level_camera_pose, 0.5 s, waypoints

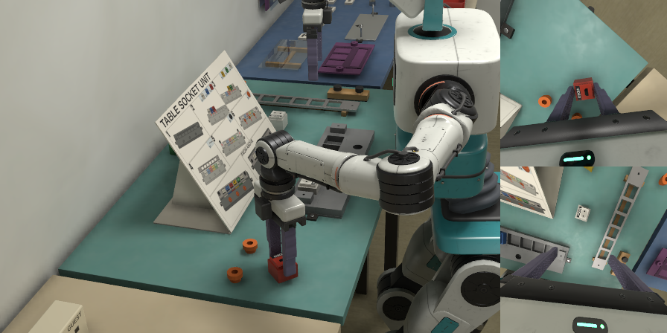R 125 787 1915, 0 100 0, 16 0 99, 128. L 5 932 1245, 0 100 0, 44 0 -90, 49. Base. Camera 965, -3 49 87, 100 7 0
R531697729500600500516500599128 L501733561500600500544500410049 B500500500

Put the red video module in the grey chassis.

L501733561500600500544500410034
